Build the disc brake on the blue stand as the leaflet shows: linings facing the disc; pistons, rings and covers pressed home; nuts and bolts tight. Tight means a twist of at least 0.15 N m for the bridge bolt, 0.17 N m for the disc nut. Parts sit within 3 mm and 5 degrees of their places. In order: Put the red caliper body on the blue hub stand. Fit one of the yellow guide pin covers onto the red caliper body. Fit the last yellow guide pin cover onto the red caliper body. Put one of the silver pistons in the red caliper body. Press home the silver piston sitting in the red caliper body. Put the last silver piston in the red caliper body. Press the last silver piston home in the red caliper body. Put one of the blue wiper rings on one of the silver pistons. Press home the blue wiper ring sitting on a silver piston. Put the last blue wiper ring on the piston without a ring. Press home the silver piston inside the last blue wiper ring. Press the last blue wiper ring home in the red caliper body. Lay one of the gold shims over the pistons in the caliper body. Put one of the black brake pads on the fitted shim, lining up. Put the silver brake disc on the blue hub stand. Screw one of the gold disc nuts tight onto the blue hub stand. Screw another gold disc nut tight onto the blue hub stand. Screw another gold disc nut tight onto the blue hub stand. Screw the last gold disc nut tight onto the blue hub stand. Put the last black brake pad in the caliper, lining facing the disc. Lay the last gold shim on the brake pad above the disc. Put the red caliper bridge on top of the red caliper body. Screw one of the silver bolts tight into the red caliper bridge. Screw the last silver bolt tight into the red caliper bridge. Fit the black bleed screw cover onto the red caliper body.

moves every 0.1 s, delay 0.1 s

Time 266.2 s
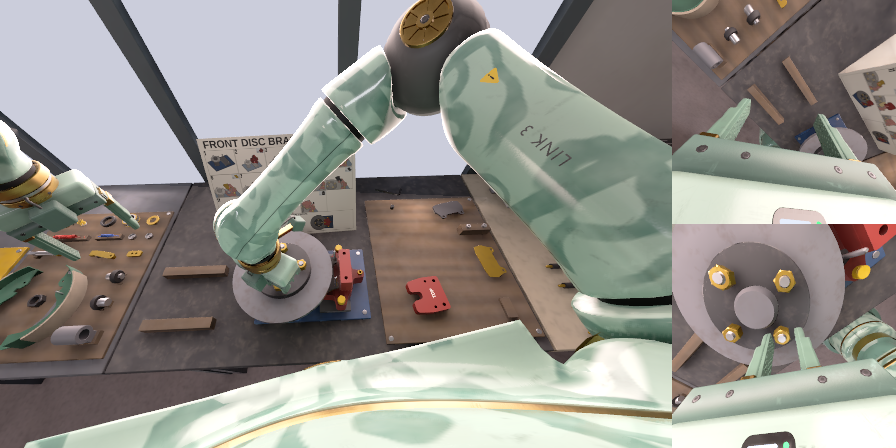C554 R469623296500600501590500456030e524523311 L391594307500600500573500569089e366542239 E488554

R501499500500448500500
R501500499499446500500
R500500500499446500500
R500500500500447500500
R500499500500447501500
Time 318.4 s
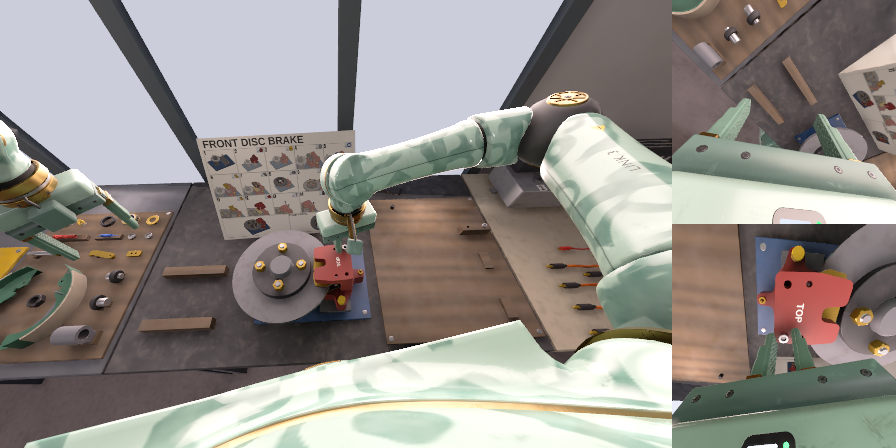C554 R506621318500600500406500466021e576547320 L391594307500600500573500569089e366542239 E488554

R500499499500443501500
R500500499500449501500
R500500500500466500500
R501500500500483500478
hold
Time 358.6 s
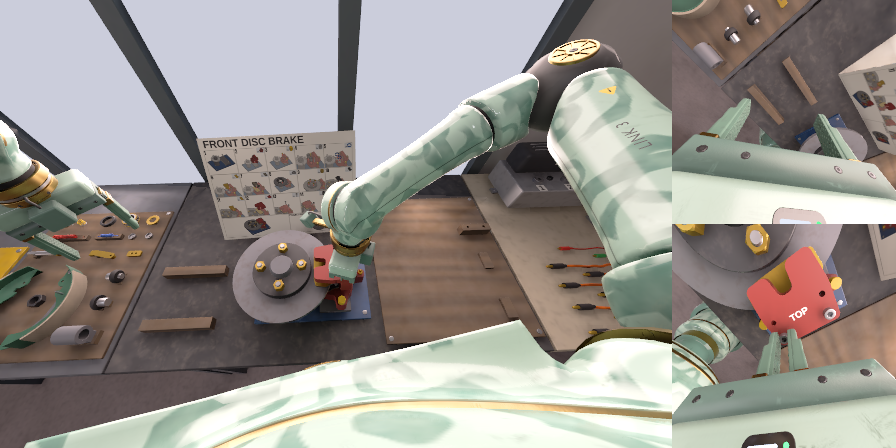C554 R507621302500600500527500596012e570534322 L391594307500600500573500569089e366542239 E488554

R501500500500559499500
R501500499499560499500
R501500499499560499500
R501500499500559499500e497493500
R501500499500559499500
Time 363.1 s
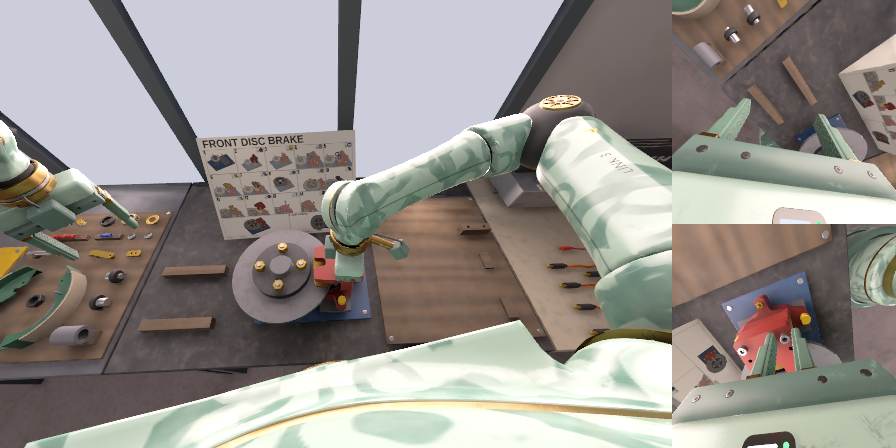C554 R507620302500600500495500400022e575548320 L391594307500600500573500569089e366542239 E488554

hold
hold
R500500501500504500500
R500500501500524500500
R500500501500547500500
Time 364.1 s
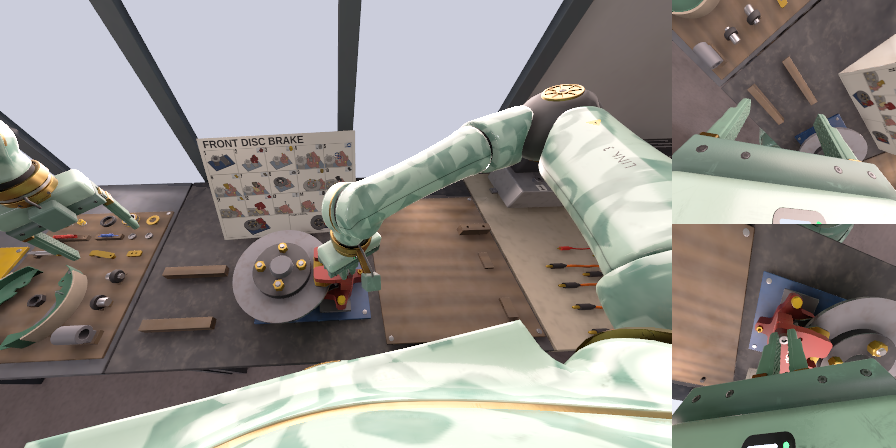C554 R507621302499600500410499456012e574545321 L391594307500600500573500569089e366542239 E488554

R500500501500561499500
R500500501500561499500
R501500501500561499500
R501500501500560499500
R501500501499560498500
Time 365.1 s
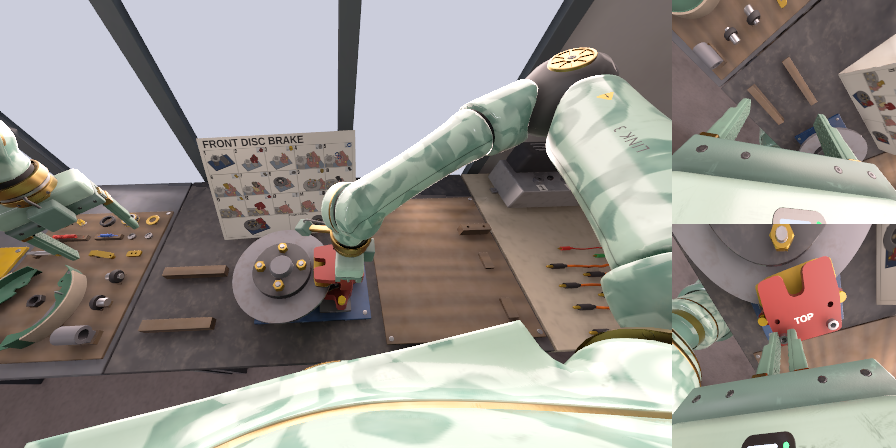C554 R506621302499600500516500599012e570536321 L391594307500600500573500569089e366542239 E488554

R502500500499560499500
R501500499499560498500
R501500499499560498500
R501500499500560499500e497492500
R501500499500560499500
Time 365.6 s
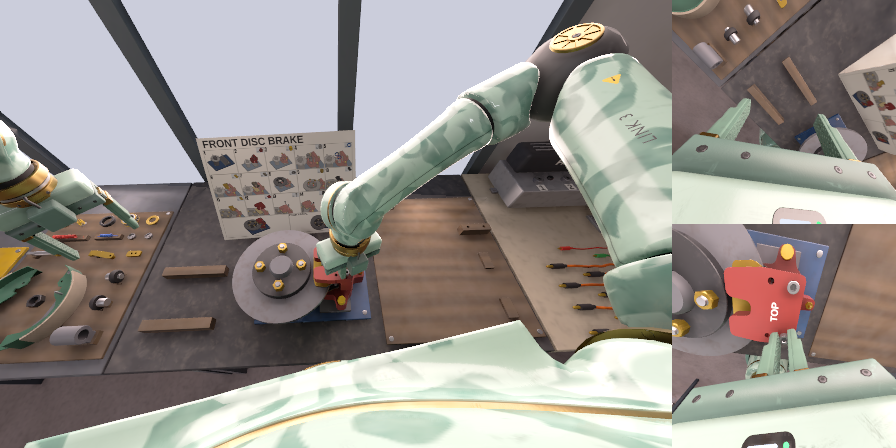C554 R506621302500600500595500531011e567531321 L391594307500600500573500569089e366542239 E488554

R501500499500559499500
R501500499499555499500
R501500499499535499500
R500500499500514500500
hold
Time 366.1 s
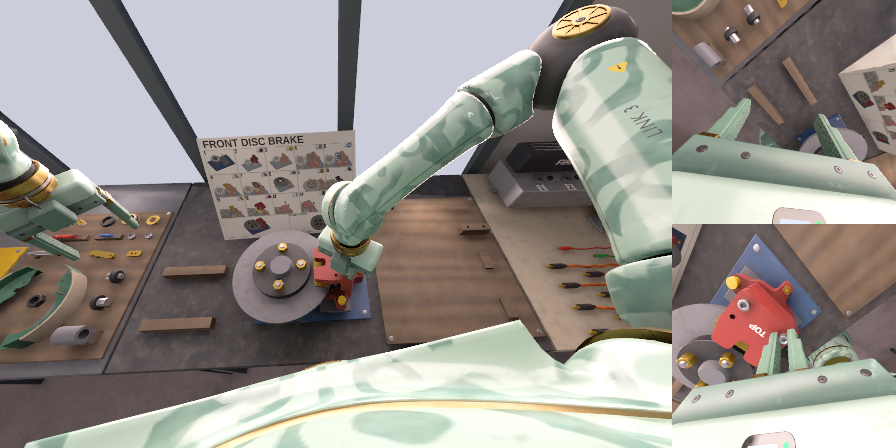C554 R507621302499600500587500450011e566527321 L391594307500600500573500569089e366542239 E488554

R500500499500500500500
R500500499500500500511
hold
hold
hold
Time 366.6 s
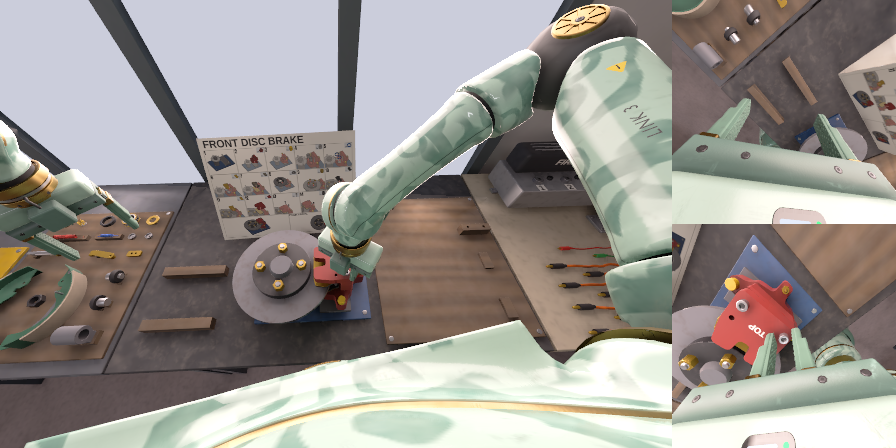C554 R507621302499600500585501448022e565527321 L391594307500600500573500569089e366542239 E488554

R500499500500496500500
R500499500500475500500
R500500500500453500500
R501500499500443501500
R501500499500441501500
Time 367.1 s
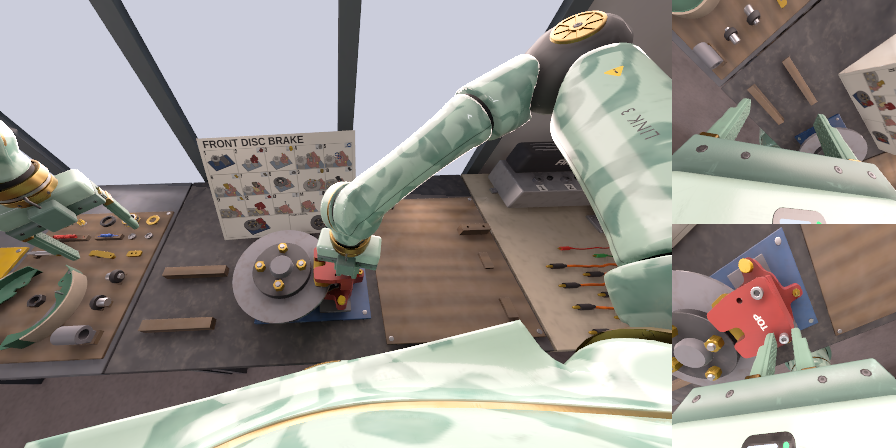C554 R507621302500600500598500480022e566528321 L391594307500600500573500569089e366542239 E488554

R500499500501440501500
R500500500501440501500
R500500500500441501500
R500500500500441500500
R500499500500440501500e506510500
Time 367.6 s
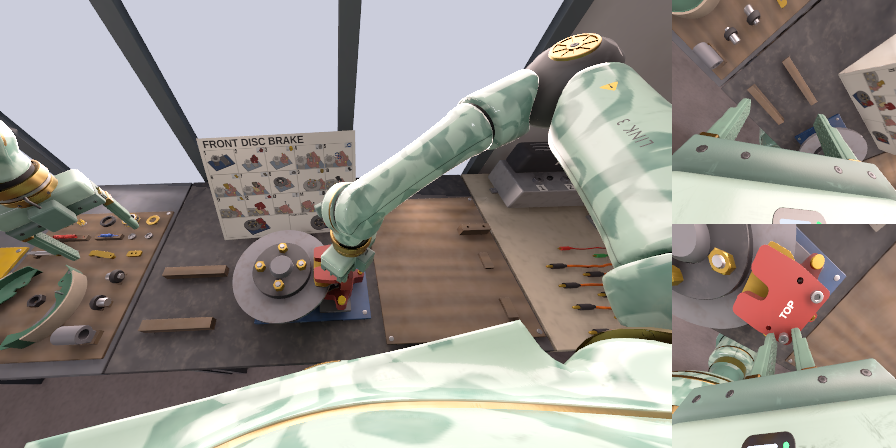C554 R507621302500600500555500584022e569533321 L391594307500600500573500569089e366542239 E488554

R500499500501440501500
R501500499501440501500
R500500500501441501500
R500500500500441500500
R500500500500440500500
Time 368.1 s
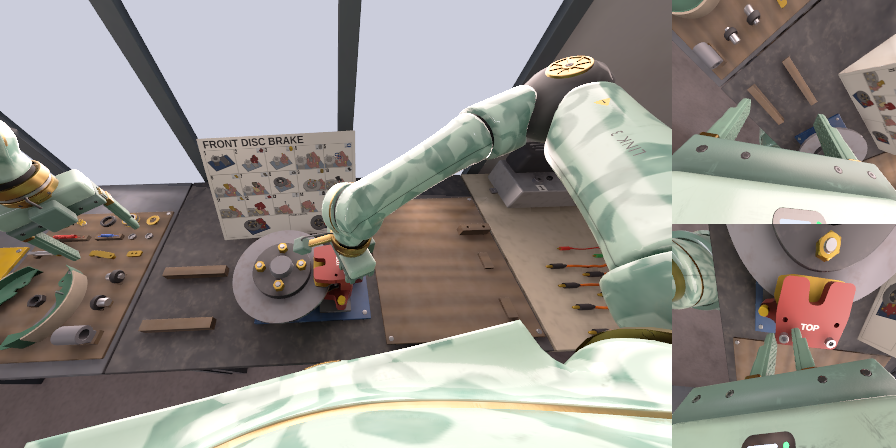C554 R507621302499600500461500592022e571538321 L391594307500600500573500569089e366542239 E488554

R500500499500440501500
R500499500501441501500
R501499500501441501500
R501500500500440501500
R500500500500440501500
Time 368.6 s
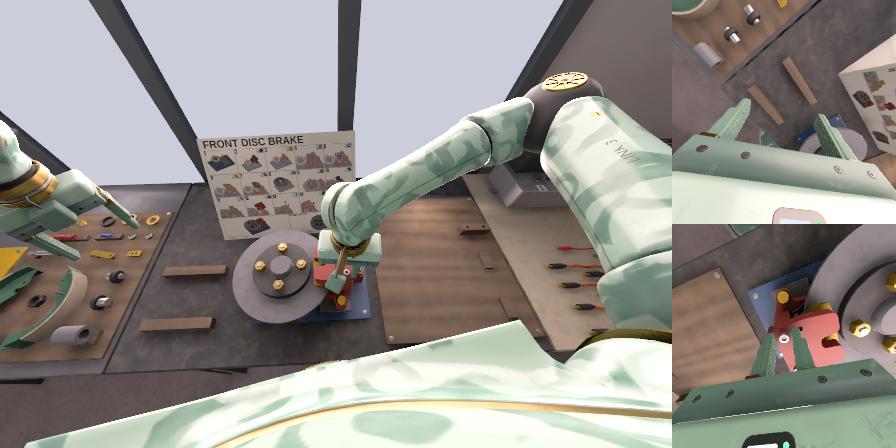C554 R507621302500600500400500497022e573542321 L391594307500600500573500569089e366542239 E488554

R500500500501440501500
R500499499501441501500
R500500499500441500500
R500500500500443500500
R500500500500449501500
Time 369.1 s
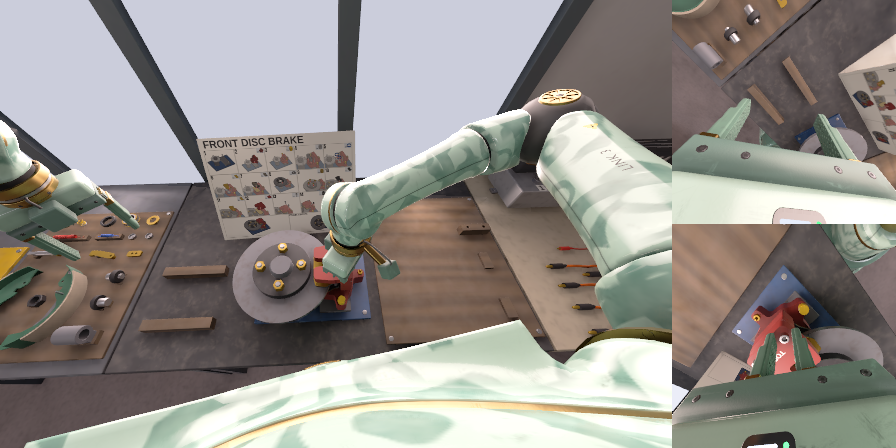C554 R507621302500600500456500410022e574546321 L391594307500600500573500569089e366542239 E488554

R500499499500466501500
R501499500501483500478
R501500500500494500500
hold
hold
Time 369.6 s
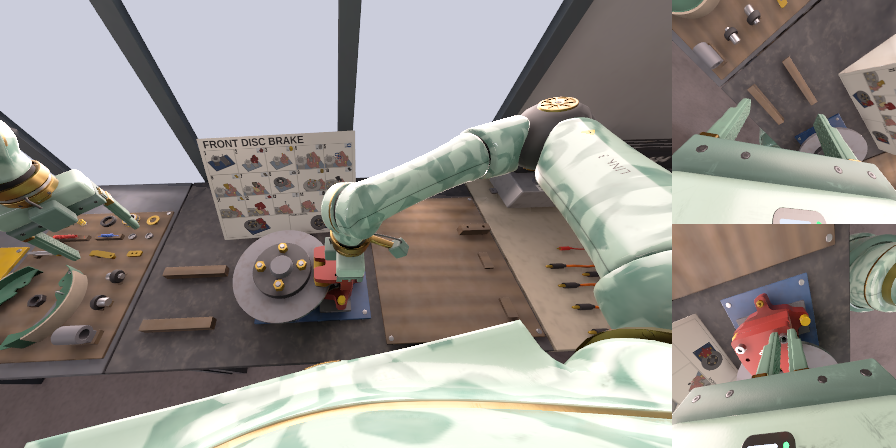C554 R507621302500600500499500400011e575549320 L391594307500600500573500569089e366542239 E488554

R500500501500505500500
R500500501500525500500e500500500
R500500501500547500500
R500500501500558499500
R500500501500560499500
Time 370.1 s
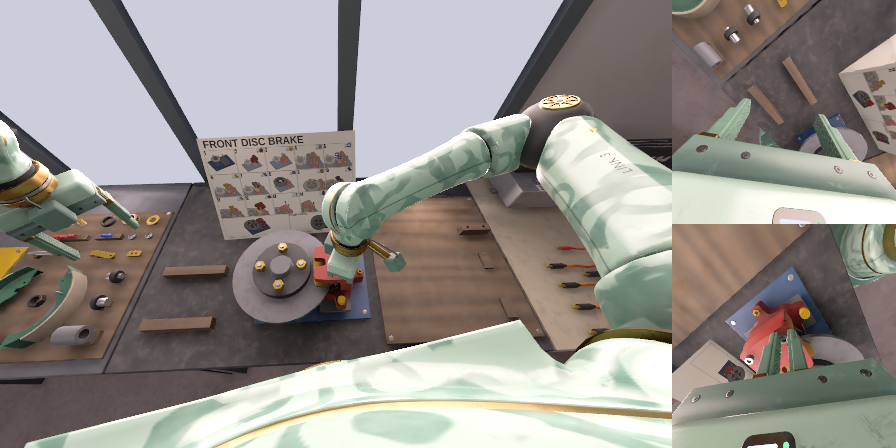C554 R507621302499600500456500410011e575548320 L391594307500600500573500569089e366542239 E488554

R500500501500561499500
R500500501500561499500
R500500501500561499500
R500500501500561499500
R501500501500560499500
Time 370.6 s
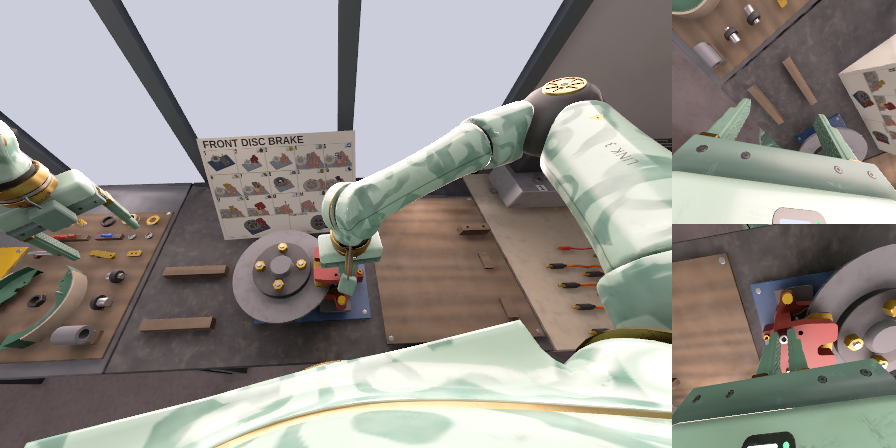C554 R507621302499600500400499498011e573543321 L391594307500600500573500569089e366542239 E488554

R501500501500560499500
R501500501500561498500
R501500500499561498500
R501500500499561499500e497494500
R501500500500560499500
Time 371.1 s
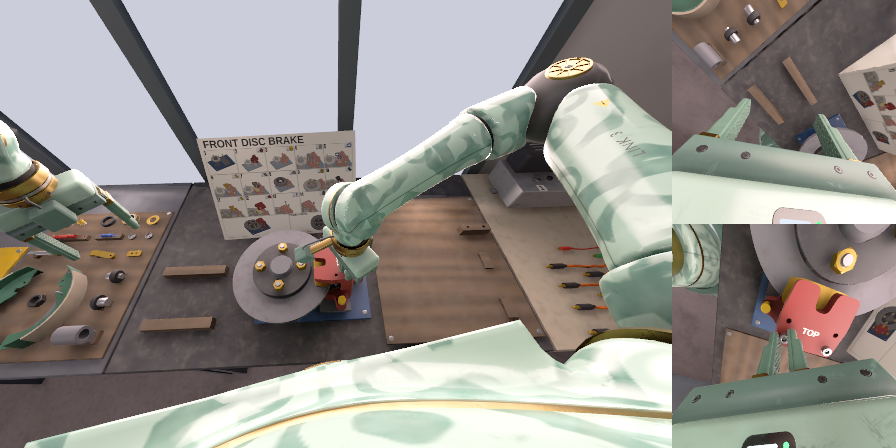C554 R507621302499600500443500582011e571538322 L391594307500600500573500569089e366542239 E488554

R501500500500560499500
R501500500499560499500
R501500500499560499500
R501501500499560499500
R501501500499560499500
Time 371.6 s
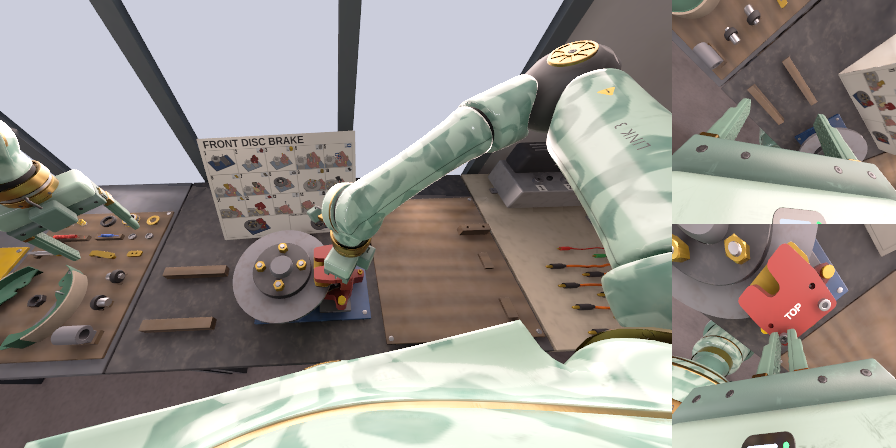C554 R507621302499600500556500583011e570534322 L391594307500600500573500569089e366542239 E488554

R501501499499559499500
R501501499499559499500
R501501499499560499500
R501501499500560499500e496493500
R501501499500556498500
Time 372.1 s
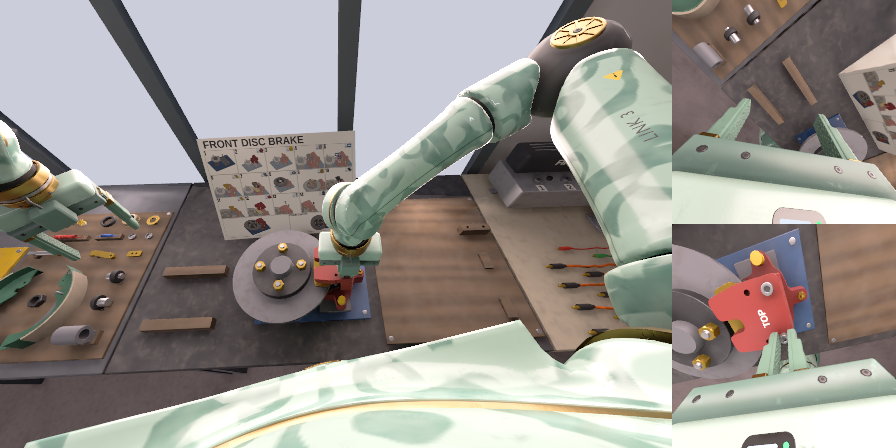C554 R507621302499600500599501488011e567529321 L391594307500600500573500569089e366542239 E488554

R501500499499535499500
R501500499499513500500
R500500499500502500500
hold
hold
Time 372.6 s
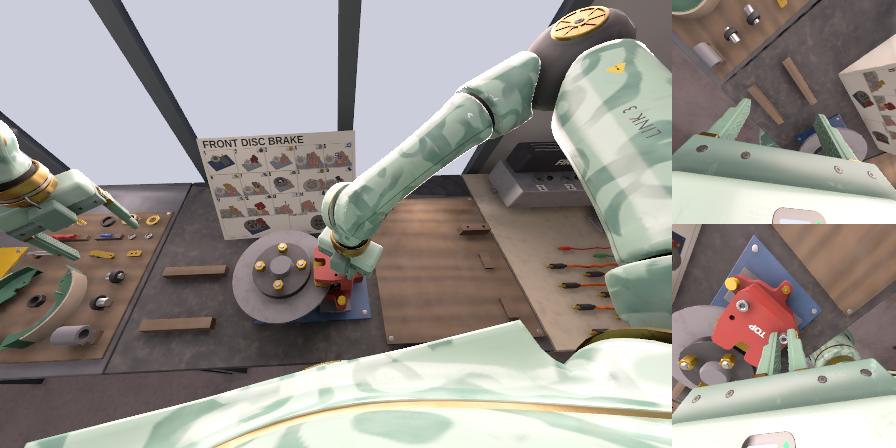C554 R507621302499600500585501448011e565527321 L391594307500600500573500569089e366542239 E488554

R500500499500500500511
hold
hold
hold
R501500500500496500500
R501500500500478500500
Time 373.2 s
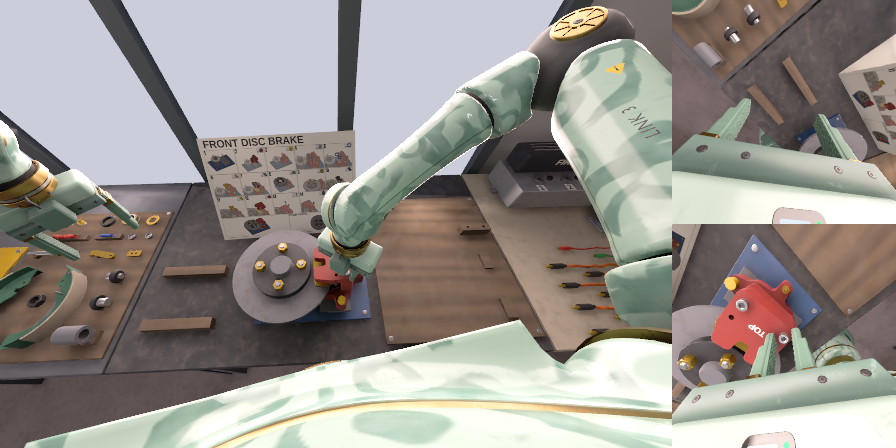C554 R507621302499600500585501448022e565527321 L391594307500600500573500569089e366542239 E488554

R500500500500459500500
R500500500500449501500
R500499500500446501500
R500499500501446501500
R500500499501446501500
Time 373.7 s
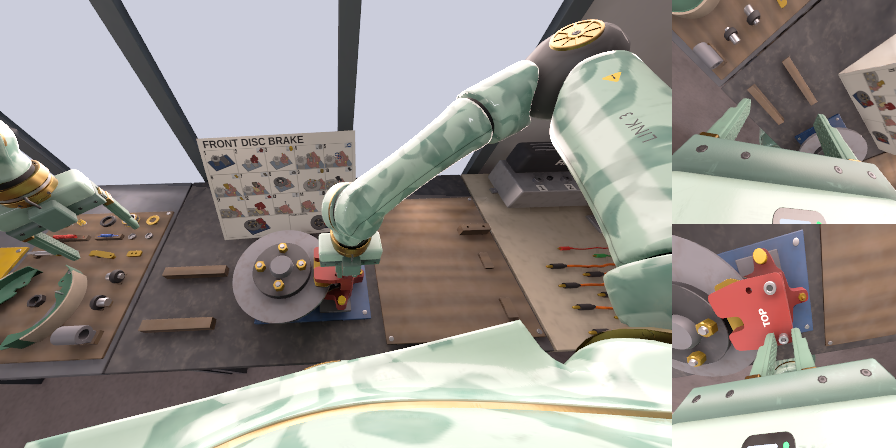C554 R507621302500600500599500515022e567530321 L391594307500600500573500569089e366542239 E488554

R500500499500446501500
R500500500500447500500
R501500500500447500500
R500499500501446501500
R500499500501446501500e507511500
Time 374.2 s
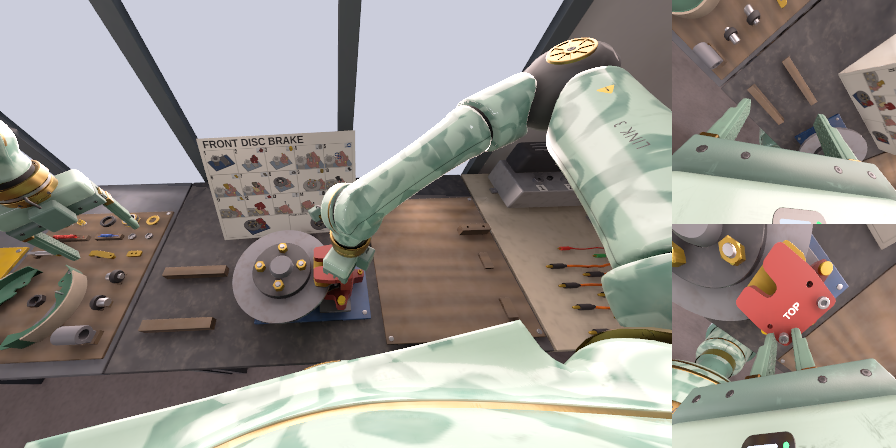C554 R507621302500600500542500591022e569534321 L391594307500600500573500569089e366542239 E488554

R500500500500447501500
R500500500500447500500
R500500500501447500500
R500500499501449501500
R500500499500454501500
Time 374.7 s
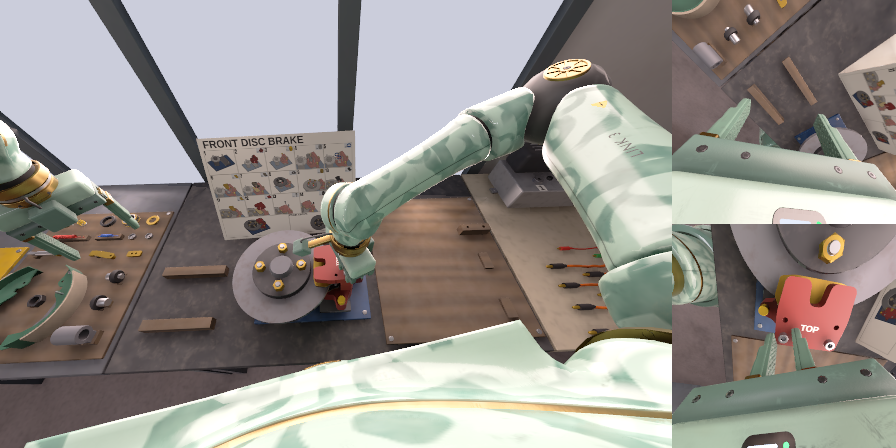C554 R507621302500600500457500590022e571539321 L391594307500600500573500569089e366542239 E488554

R501499500500469500500
R501499500500485500500
R500500500500495500500
hold
hold
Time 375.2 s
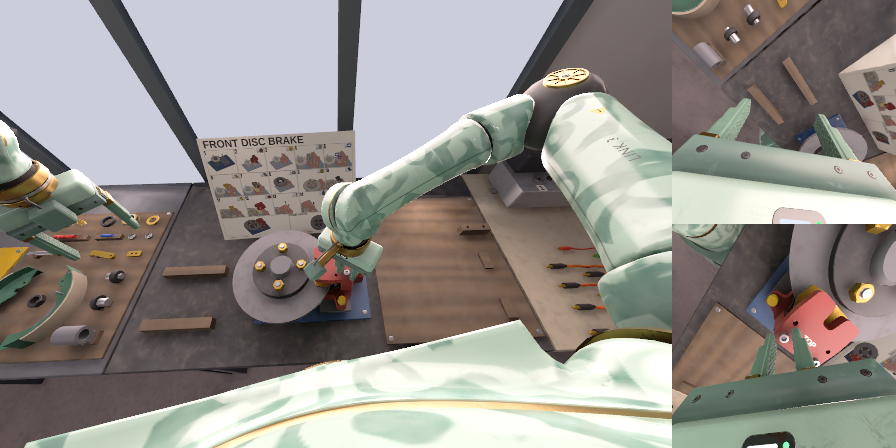C554 R507621302500600500414500552022e572541321 L391594307500600500573500569089e366542239 E488554

R500499499500500500478
hold
hold
hold
R500500499500504500500
